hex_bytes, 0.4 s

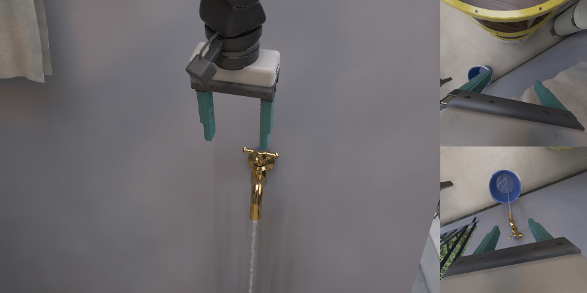R 30 301 593, 6 95 30, -96 -2 28, 74. L -417 188 694, 0 100 0, -59 0 81, 110. Camera 1127, 1 48 88, 100 -1 0

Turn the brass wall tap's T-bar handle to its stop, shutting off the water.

57D6E1A0974F64040C618800800800800800800000
